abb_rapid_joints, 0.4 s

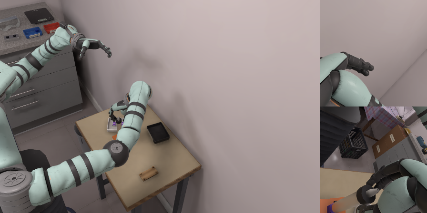R joints 92 25 -58 56 155 -118 -44, 518 10 1002, 0 1 -100, -71 70 0, 31, tips 13 18 105, 20 61 105, 5 61 106. L joints 69 59 -16 108 -83 51 -119, 471 75 1316, -31 -95 -4, -95 31 -3, 81, tips 13 10 103, 18 -89 104, 3 -89 105. Torso joints 225. Base. Camera 173 -765 1905, 42 58 -70, 84 -55 5
T_ROB_R: MoveAbsJ [92.0,24.9,-58.1,55.8,155.4,-117.6,-43.8], vmax, fine, tool0;
T_ROB_R: g_MoveTo 30.7;
T_ROB_R: Set_thumb [12.6,17.8,104.6];
T_ROB_R: Set_index [20.2,61.3,105.4];
T_ROB_R: Set_middle [5.0,60.8,105.5];
T_ROB_L: MoveAbsJ [69.3,59.2,-16.3,108.0,-82.8,51.2,-118.7], vmax, fine, tool0;
T_ROB_L: g_MoveTo 80.6;
T_ROB_L: Set_thumb [12.7,10.3,103.3];
T_ROB_L: Set_index [17.8,-89.0,104.3];
T_ROB_L: Set_middle [3.4,-89.5,105.3];
Set_torso [225.1];
Set_base [0.0,0.0,0.0];

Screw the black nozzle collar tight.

T_ROB_R: MoveAbsJ [92.5,23.3,-57.8,53.2,156.6,-121.2,-44.2], vmax, fine, tool0;
T_ROB_R: g_MoveTo 31.1;
T_ROB_R: Set_thumb [12.5,17.9,104.6];
T_ROB_L: MoveAbsJ [69.1,59.2,-16.3,108.0,-82.7,51.2,-118.9], vmax, fine, tool0;
Set_base [0.0,-0.1,0.0];
